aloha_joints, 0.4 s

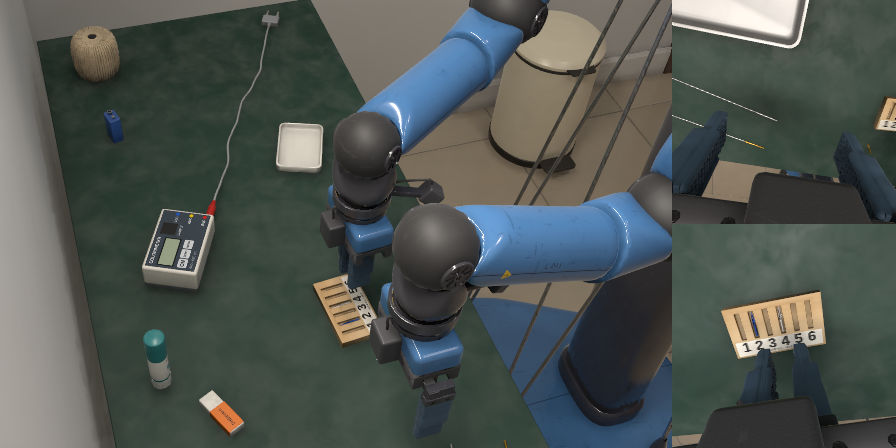R joints -35 14 81 0 -95 31, 442 38 76, 0 0 -100, 6 -100 0, 18. L joints 8 9 106 0 -115 -8, 470 271 176, 0 0 -100, 0 -100 0, 94. Torso joints 788. Camera 741 718 998, -24 -62 -75, -95 32 5
[0.142, 0.150, 1.857, 0.000, -2.007, -0.141, 1.00, -0.610, 0.238, 1.419, 0.001, -1.654, 0.549, 0.19, 0.788]

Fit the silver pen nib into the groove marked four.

[0.142, 0.150, 1.857, 0.000, -2.007, -0.141, 1.00, -0.609, 0.240, 1.475, 0.001, -1.714, 0.549, 0.19, 0.788]
